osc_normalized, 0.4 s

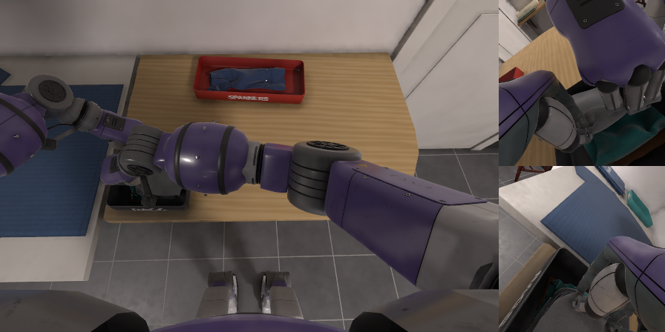R 296 278 77, 16 0 -99, 0 100 0, 0, tips 13 38 124, 17 53 124, 6 45 63, -10 43 56. L 372 278 77, -4 0 -100, -1 100 0, 0, tips 16 -39 123, 16 -54 124, 7 -45 63, -11 -43 56. Base. Head 0 66. Camera 89 0 639, 41 0 -91, 0 -100 0

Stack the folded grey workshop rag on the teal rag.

[0.009, 0.073, -0.116, 0.000, 0.000, 0.000, 1.00, 0.000, 0.000, 0.000, 0.000, 0.000, 0.000, 0.000, 0.000, 0.000, 0.000, 0.000, 0.000, 0.005, 0.075, -0.113, 0.000, 0.000, 0.000, 1.00, 0.000, 0.000, 0.000, 0.000, 0.000, 0.000, 0.000, 0.000, 0.000, 0.000, 0.000, 0.000, 0.000, 0.000, 0.000, 0.000, 0.000]
